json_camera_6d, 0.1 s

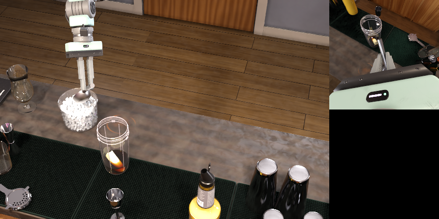R -253 -75 1700, 7 99 8, -90 10 -42, 14. Base. Camera 1361, -1 -72 -70
{"arm": {"position": [-0.253, -0.075, 1.700], "rotation": [0.428, 0.044, -0.903, -0.901, 0.097, -0.422], "gripper": 0.014}, "base": [0.000, 0.000, 0.000]}

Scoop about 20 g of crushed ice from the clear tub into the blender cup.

{"arm": {"position": [-0.255, -0.075, 1.703], "rotation": [0.418, 0.015, -0.908, -0.905, 0.095, -0.415], "gripper": 0.000}, "base": [0.000, 0.000, 0.000]}
